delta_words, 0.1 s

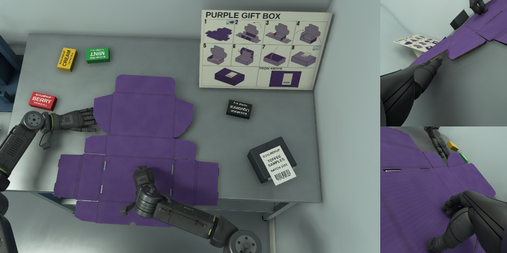R -155 1295 267, 0 100 0, -31 0 95, 60, tips 13 2 105, 18 76 105, 3 73 105, -10 77 102, -24 78 91. L -368 1344 486, 36 93 10, -90 37 -24, 24, tips 47 -87 62, 22 -119 83, 4 -129 86, -15 -122 82, -33 -104 71. Base. Camera 2160, 0 94 34, 100 -1 0

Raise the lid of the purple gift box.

R right 1 down 11 tipaway 0 open 1t500501500i500500500m500505501r500500500l500501499 L away 1 tipaway 0 open 1t500500500i501499499m500500500r500500500l500499499 B500500500
